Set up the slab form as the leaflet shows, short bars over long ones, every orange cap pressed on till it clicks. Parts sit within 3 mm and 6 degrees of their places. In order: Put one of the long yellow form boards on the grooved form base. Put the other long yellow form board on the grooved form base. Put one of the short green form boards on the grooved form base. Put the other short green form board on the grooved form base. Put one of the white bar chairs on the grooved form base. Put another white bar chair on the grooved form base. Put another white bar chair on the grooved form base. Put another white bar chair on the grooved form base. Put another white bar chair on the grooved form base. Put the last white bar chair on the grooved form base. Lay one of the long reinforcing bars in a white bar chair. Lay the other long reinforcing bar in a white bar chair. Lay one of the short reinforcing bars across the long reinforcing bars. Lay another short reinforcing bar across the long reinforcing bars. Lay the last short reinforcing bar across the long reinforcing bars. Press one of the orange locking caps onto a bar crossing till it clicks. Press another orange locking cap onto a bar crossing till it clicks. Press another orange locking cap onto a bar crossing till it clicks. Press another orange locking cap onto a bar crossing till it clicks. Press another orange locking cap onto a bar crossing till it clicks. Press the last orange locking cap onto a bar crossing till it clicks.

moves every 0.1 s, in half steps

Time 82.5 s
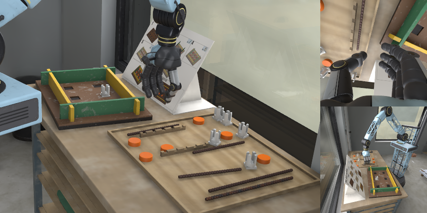C523 R514661661497600505433495574037t500469676i530529678m500529678r470528678e473506593

R583502429499484502500e545508454
R583502429500484500500e543510454
R583502429500486500500
R583502429500486500500
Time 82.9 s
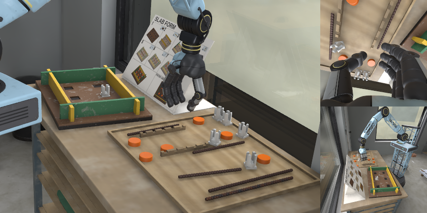C523 R532662646496600504425494566037t500469676i530529678m500529678r470528678e483508582

R584502427498484499500
R583502429498484499500
R577502434500486500500
R569502441500488500500
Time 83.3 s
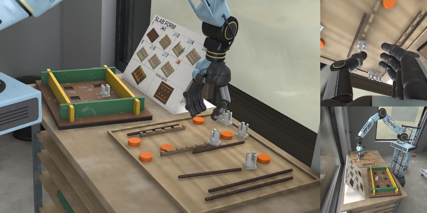C523 R549662632495600503418494557037t500469676i530529678m500529678r470528678e492512571

R551502456500492500500
R533500472500494500500
R515500486
hold
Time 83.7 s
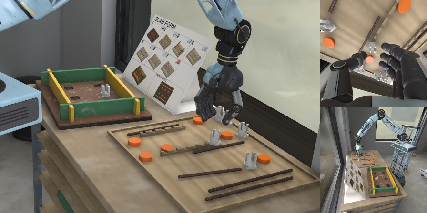C523 R555662626495600503416494553037t500469676i530529678m500529678r470528678e496515565

R500500500498500499500
R500500500
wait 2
R500500500
hold
